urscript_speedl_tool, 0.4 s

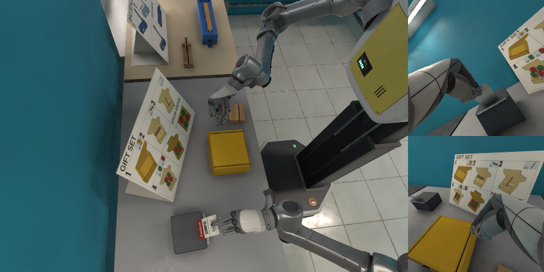R 101 805 480, 7 79 -61, -99 0 -12, 0, tips 17 43 133, 18 56 136, 7 47 74, -11 45 65. L 78 798 95, -78 61 -14, 60 79 11, 0, tips 18 -47 133, 18 -58 135, 7 -48 68, -11 -47 60. Base. Camera 1734, 4 89 46, 100 -5 0

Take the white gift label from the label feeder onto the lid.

speedl(in_tool([0.000, 0.001, 0.000, 0.00, 0.00, 0.00]), a=5) # right
rq_move(255) # right
set_thumb([0.000, 0.000, 0.000]) # right
set_index([0.000, 0.000, 0.000]) # right
set_middle([0.000, 0.000, 0.000]) # right
set_ring([0.000, 0.000, 0.000]) # right
speedl(in_tool([0.051, -0.043, -0.072, 0.00, 0.00, 0.00]), a=5) # left
rq_move(255) # left
set_thumb([0.000, 0.000, 0.000]) # left
set_index([0.000, 0.000, 0.000]) # left
set_middle([0.000, 0.000, 0.000]) # left
set_ring([0.000, 0.000, 0.000]) # left
set_base([0.000, 0.000, 0.000])
